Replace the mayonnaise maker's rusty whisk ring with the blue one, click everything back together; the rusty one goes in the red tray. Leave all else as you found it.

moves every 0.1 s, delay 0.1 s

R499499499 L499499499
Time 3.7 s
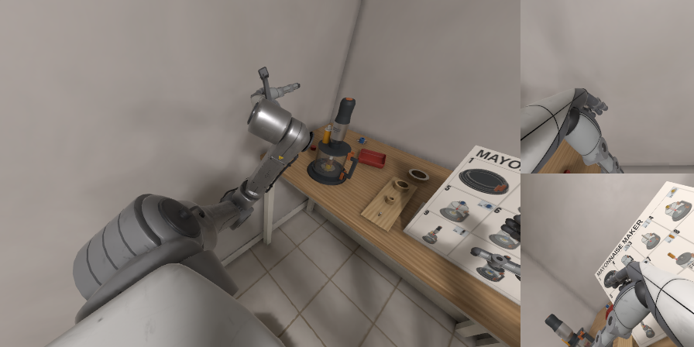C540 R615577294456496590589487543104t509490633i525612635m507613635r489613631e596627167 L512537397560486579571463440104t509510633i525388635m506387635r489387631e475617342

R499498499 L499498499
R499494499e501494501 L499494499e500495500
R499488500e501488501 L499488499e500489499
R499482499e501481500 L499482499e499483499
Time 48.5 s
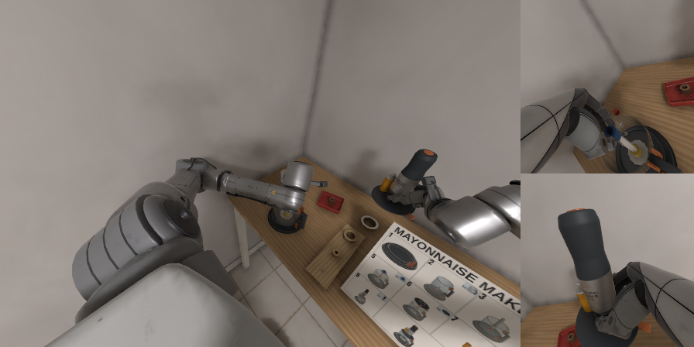C540 R607603346474569568593498538038t514523634i526575636m507577635r489547560e631572222 L528632376499600507504507400016t516467634i525434635m507435635r489454560e441593358

Rt500537487 L500504498t497480493
Rt500537487 L500502498t497480493
Rt500537487 Lt497480493
Rt500537487 Lt497480493
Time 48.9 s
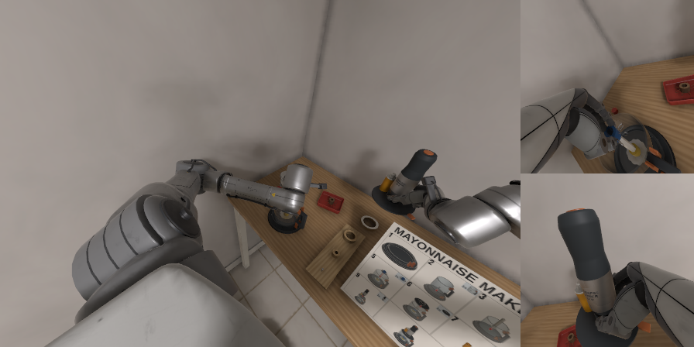C540 R607603346474569568593498538038t514523634i526575636m507577635r489547560e631572222 L528634376499600507504507400016t516467634i525434635m507435635r489454560e441594357

Rt500537487 Lt497480494
Rt500537487 L499499498t497480494
Rt500537487 L499506498t497480493
Rt500537487 L500516498t496480493i499511496
Rt500537487 L500523499t496480493
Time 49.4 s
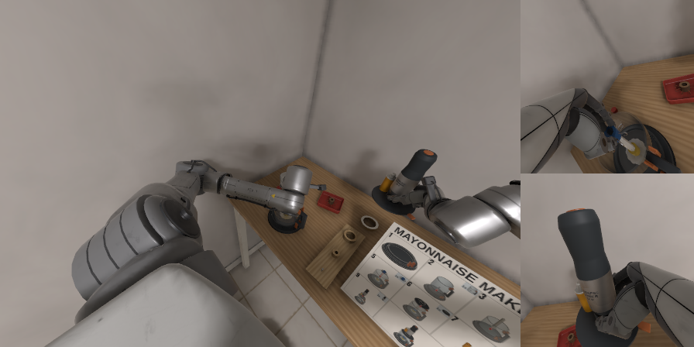C540 R607603346474569568593498538038t514523634i526575636m507577635r489547560e631572222 L528636376499600507504507400016t516467634i525434635m507435635r489454560e440594357

Rt500537487 L500527498t496480493e500509495
Rt500537487 L499528498t496480494
Rt500537487 L499527499501500499500t496480494
Rt500537487 L500522498t496480494
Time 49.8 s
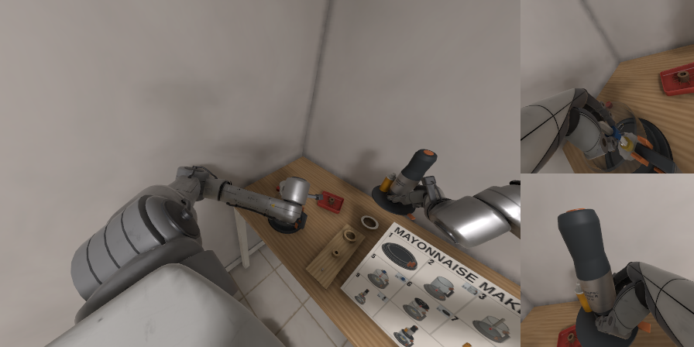C540 R607603346474569568593498538038t514523634i526575636m507577635r489547560e631572222 L528650376499600507504507400016t516467634i527434635m507435635r489454560e440600353

Rt500537487 L500517498t496480494
Rt500537487 L500512498t496480494
Rt500537487 L500509498t496480494
Rt500537487 L499505499t496480493
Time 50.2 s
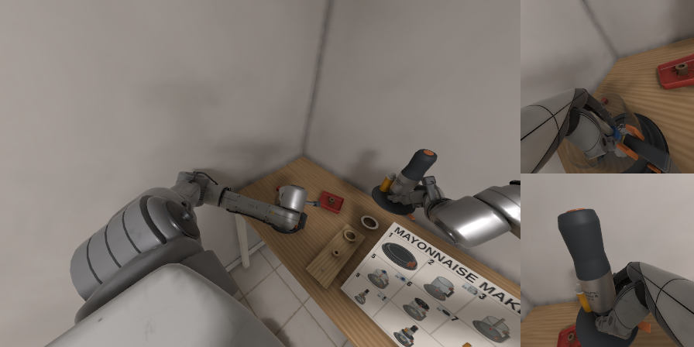C540 R607603346474569568593498538038t514523634i526575636m507577635r489547560e631572222 L528656376500600507504507400016t516467634i527434635m507435635r489454560e440603351

Rt500537487 Lt496480493
Rt500537487 Lt496480493
Rt500537487 L500498498t496480493
Rt500537487 Lt497483495i498509497m500506498
Rt500537487 Lt498493498i499504499m500502499
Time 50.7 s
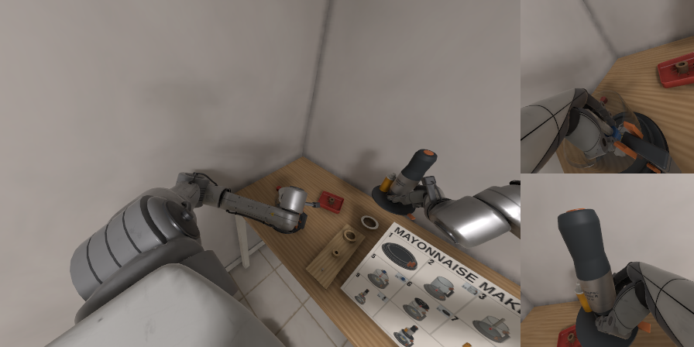C540 R607603346474569568593498538038t514523634i526575636m507577635r489547560e631572222 L528657377500600507504507400016t516467634i527434635m507435635r489454560e440603351

Rt500537487 Lt500501500i500499500m500499500
Rt500537487
Rt500537487 Li500499500m500499500
Rt499537487 Lt500501500m500499500
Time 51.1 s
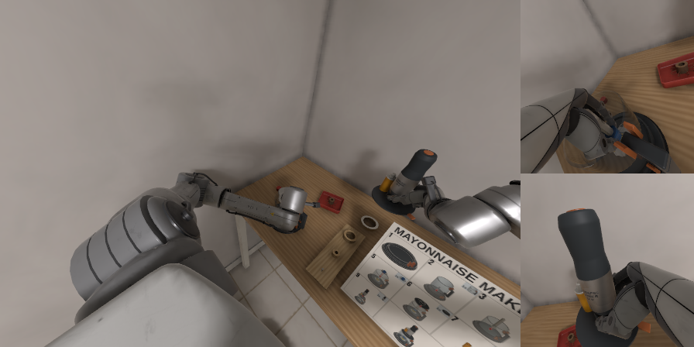C540 R607603346474569568593498538038t514523634i526575636m507577635r489547560e631572222 L528657376500600507504507400020t515469634i527432635m507434635r489454560e440603351

Rt499537487 Lt500502500i500498500m500498500
Rt499537487 Lt499504500i500496500m500496500
Rt499537487
Rt499537487 Lt500502500i500498500m500498500
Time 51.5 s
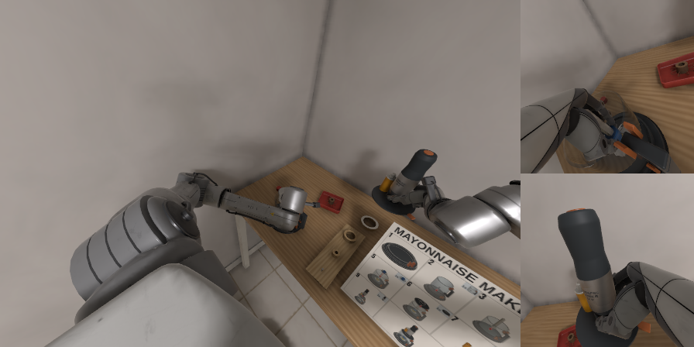C540 R607603346474569568593498538038t514523634i526575636m507577635r489547560e631572222 L528657376500600507504507400026t515472634i527429635m507430635r489454560e440603351

Rt499537487
Rt499537487
Rt499537487
Rt499537487 L500490498
Rt499537487 L500478498e503490507
R491497501500499500500t499537487 L499466498t500499500m500499500r500501502e503485510
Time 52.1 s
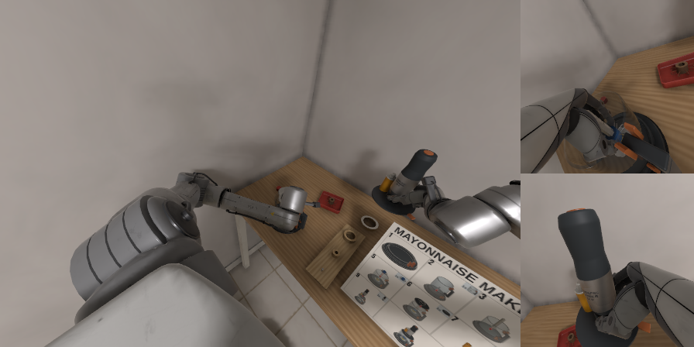C541 R607603346474569568593498538038t514523634i526575636m507577635r489547560e631572222 L528656376500600507504507400027t515472634i527429635m507430635r489454560e440602351

R480496505500497500500t499537487 L499457499i499500500r500501505e504484511
R468495510500495500500t499537487 L500452499r500501507e505483512
R459494514500494499500t499537487 L499452499t500499500i499499500m500499500r500501506e505482512
R454497516500493499500t499537487 L488461502499501496500r500501505
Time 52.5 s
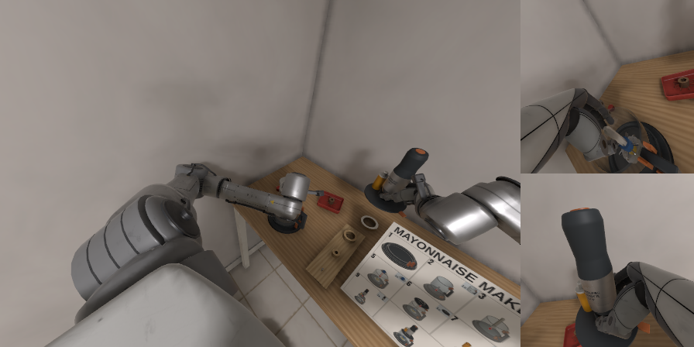C540 R597602350471569566591498542038t514523634i526575636m507577636r489547560e628573229 L528636377500600508504508400027t515472634i526428635m507429635r489455566e440594357

R453503516500492500500t499537487 L474474505499502490500r500501504
R452507516500492500500t499537487 L463485507499502485500r500501503
R453510516501493500500t499537487 L458493507499502483500
R453512515501493500500t499537487 L457497507499503482500
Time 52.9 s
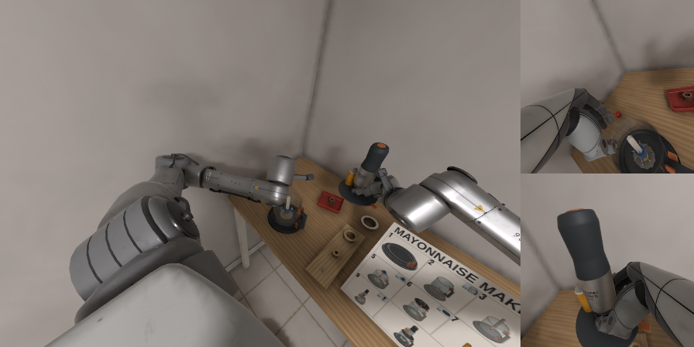C541 R577605357464570562585498552038t514523634i526575636m507577635r489547560e620575241 L517627379516599506502505400027t515471634i526428635m507428635r489456571e416583352

R455514515500493500500t499537487 L458498507499503482500e434460468
R456514515500493500500t499537487 L459498508500503482500e440460464
R456514515500493500500t499537487 L459499508500503482500
R455513516500493500500t499537487 L461499507499503483500
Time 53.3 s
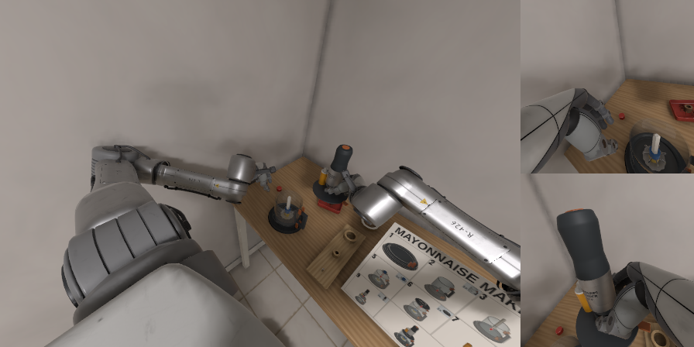C541 R558612365458570558579498561038t514523634i526575636m507577635r489547560e610579251 L501626383541591503499504400027t515471634i526428635m507428635r489457571e391567337

R454512516501492500500t499537487 L463499507499503484500
R454513516501492500500t499537487 L468500506500502487500
R456514515500493500500t499537487e467509522 L474500505500501490500
R466519511500495500500t498537487 L485499503500500494500
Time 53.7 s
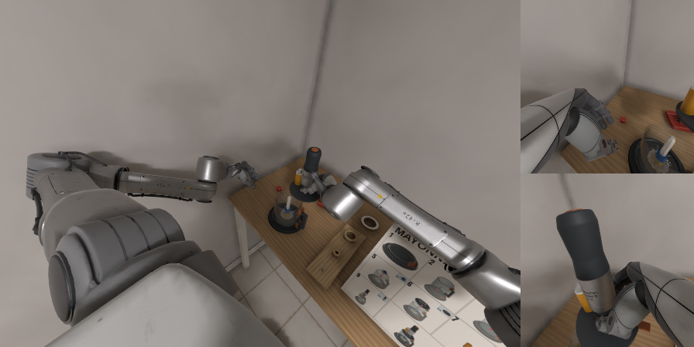C541 R540618372452570553573497569038t514523634i526575636m507577635r489547560e602581259 L489626385558582499495503400027t515471634i526428635m507428635r489457571e380566324

R478525506501497500500t498537487 L494499500
R491526502t498537487
R499523499t498537487
R501513497500500500500t498537487
